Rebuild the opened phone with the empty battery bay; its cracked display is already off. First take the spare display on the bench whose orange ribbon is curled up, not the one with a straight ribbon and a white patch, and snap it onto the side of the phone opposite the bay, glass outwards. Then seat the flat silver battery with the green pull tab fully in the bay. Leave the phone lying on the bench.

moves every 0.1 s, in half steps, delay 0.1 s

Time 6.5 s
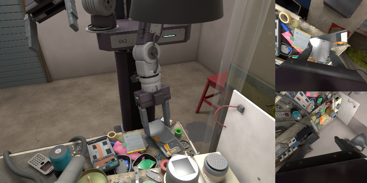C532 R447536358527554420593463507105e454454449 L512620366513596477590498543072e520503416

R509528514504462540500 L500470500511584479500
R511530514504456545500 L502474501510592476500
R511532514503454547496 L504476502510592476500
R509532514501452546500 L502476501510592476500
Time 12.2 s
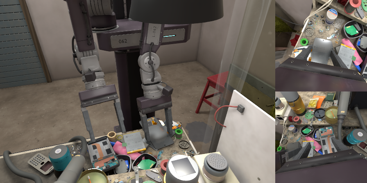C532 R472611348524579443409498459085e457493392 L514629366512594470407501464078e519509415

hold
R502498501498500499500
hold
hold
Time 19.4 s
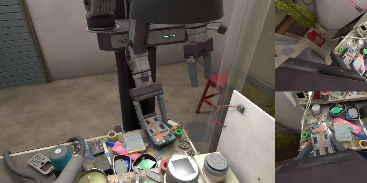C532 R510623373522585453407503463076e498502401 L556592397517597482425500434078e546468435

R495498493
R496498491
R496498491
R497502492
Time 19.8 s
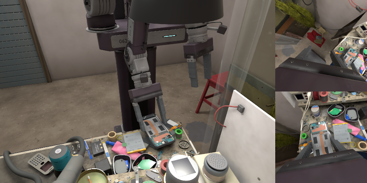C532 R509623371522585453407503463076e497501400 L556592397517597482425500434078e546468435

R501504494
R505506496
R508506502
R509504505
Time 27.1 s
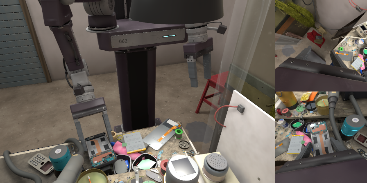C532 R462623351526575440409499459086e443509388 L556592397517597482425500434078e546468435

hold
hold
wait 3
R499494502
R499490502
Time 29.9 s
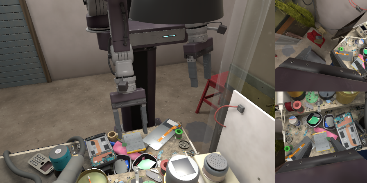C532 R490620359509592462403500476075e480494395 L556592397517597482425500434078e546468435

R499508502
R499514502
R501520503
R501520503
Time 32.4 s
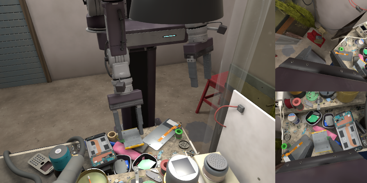C532 R486621361514589457405500469062e475497392 L556592397516597482425500434078e546468435

R452486514481484493500
R446492499485490494500
R444496487488494496500
R441502479493498496500
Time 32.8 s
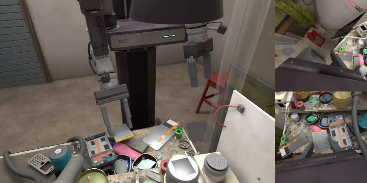C532 R476619363523582448408500460062e459500389 L556592397517597482425500434078e546468435

R443504475495500497500
R451504477494500499500
R461504484
R474502489496502500500
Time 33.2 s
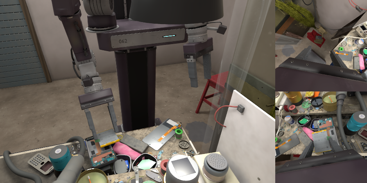C532 R465620358525579444409500459062e447503389 L555592397517597482425500434078e546468435

R486500493
R495498497
R497498501500500500500
hold
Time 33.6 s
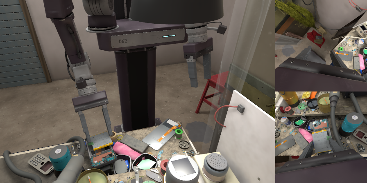C532 R462620356524579443408499460062e445503389 L555592397517597482425500434078e546468435

hold
hold
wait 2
R503498504
hold
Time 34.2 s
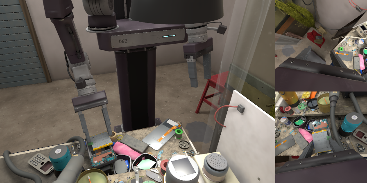C532 R462620356524579443408499460062e445503389 L556592397517597482425500434078e546468435

hold
R502498501
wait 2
R499498502
R496498500
R492500498
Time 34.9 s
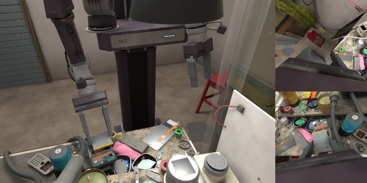C532 R463620356524579443408499460062e445503389 L556592397517597482425500434078e546468435

R490502497
R490502497
R492502498
R496504498
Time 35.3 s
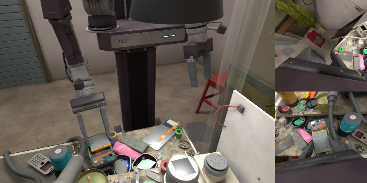C532 R461621356524579443409499460062e443504389 L556592397517597482425500434078e546468435

R500504500
hold
R500500500500500500510
R500500500500500500504
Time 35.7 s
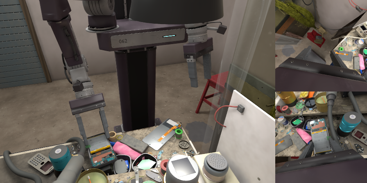C532 R460622355524579443409499460062e442505389 L556592397517597482425500434078e546468435

hold
R503494504
R502490505
R502488505
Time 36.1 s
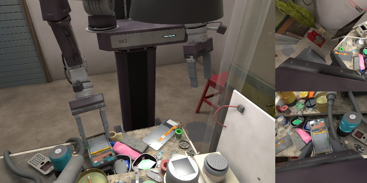C532 R460622355524579443408499460066e443504389 L556592397517597482425500434078e546468435

R503490504
R503494504
R501496503
hold
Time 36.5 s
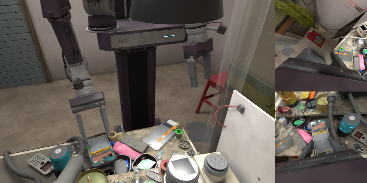C532 R460620356524579443408499460066e443503389 L556592397517597482425500434078e546468435

R499498502500500500462
hold
R501498503
hold
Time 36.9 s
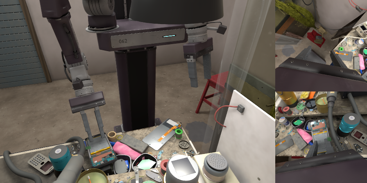C532 R460620356524579443408499460028e443503390 L556592397517597482425500434078e546468435

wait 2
R503500499502500501500
R502502496
R504504493504500502500
R505506494506500501500
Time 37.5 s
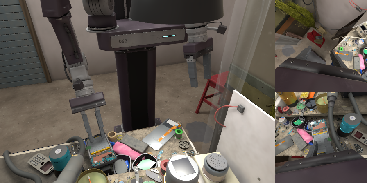C532 R460621355524579444409499460028e443503389 L556592397517597482425500434078e546468435

R505504494
R505502496
R501502498
R500504500
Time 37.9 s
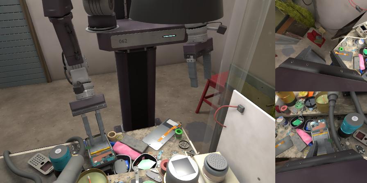C532 R461622353524581446409500460028e445503389 L556592397517597482425500434078e546468435

hold
R502504501
hold
hold
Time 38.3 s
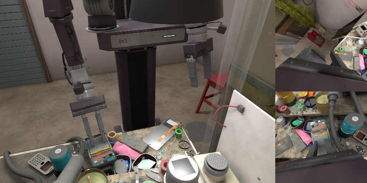C532 R461622353524581446408500460028e445504389 L556592397517597482425500434078e546468435

R502502501
R502500501
hold
R503498499
R502492501
R503484504500500500507
R504468513
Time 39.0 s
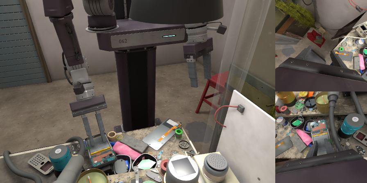C532 R462622353524581446409500460028e445503389 L556592397517597482425500434078e546468435

R508450520499500502520
R509426522504500502500
R510408521505500503517
R509396518507500504500
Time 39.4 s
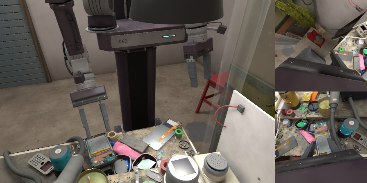C532 R463612356523582447408500460052e447493393 L555592397517597482425500434078e546468435

R508394515509500505500
R505412512508500502500
R503436508506500501500
R500466504504500502500
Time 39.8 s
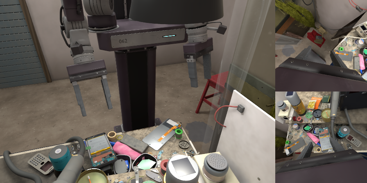C532 R464592359521585451408500460069e452472408 L556592397517597482425500434078e546468435

hold
hold
hold
R501498503
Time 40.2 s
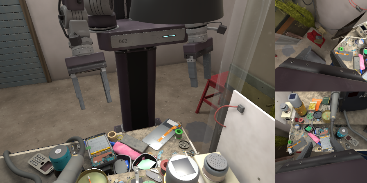C532 R464588359520586453408500460069e453469412 L556592397517597482425500434078e546468435

hold
hold
hold
hold
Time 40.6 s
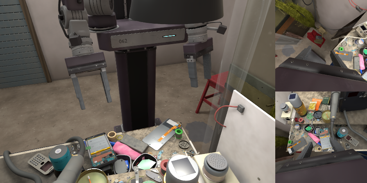C532 R464588359520586453408500460069e453469412 L556592397517597482425500434078e546468435

hold
hold
hold
hold
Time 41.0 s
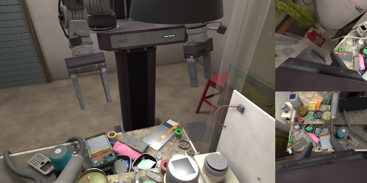C532 R464588359520586453408500460069e453469412 L556592397517597482425500434078e546468435

done
